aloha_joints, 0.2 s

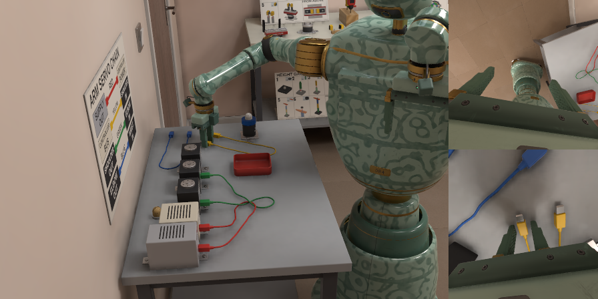R joints 113 135 -117 107 103 -90 89, 135 -621 14, 0 0 -100, -100 -7 0, 30. L joints 145 34 -108 105 161 -109 100, 437 145 348, 0 0 -100, 0 -100 0, 110. Torso joints 259. Base. Camera 1422 345 829, -73 -50 -47, -54 84 -6
[2.535, 0.602, -1.890, 1.834, 2.817, -1.904, 1.739, 1.00, 1.971, 2.350, -2.039, 1.863, 1.797, -1.568, 1.545, 0.27, 0.259, 0.000, 0.000, 0.000]

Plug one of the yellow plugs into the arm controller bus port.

[2.527, 0.602, -1.891, 1.835, 2.809, -1.899, 1.737, 1.00, 1.996, 2.356, -2.046, 1.859, 1.791, -1.589, 1.549, 0.27, 0.261, 0.000, 0.000, 0.000]
